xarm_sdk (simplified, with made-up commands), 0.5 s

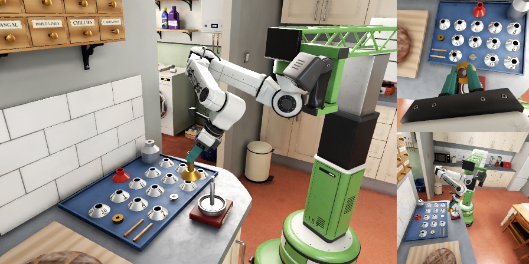R 720 -43 236, 40 -37 -84, -69 -73 0, 23. Base. Camera 1120 692 689, -46 -79 -40, -87 50 1
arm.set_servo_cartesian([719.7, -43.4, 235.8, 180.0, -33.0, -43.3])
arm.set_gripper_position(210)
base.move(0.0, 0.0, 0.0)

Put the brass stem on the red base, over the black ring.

arm.set_servo_cartesian([655.7, 2.4, 227.6, 180.0, -33.0, -47.8])
arm.set_gripper_position(0)
base.move(0.1, 0.1, 0.0)
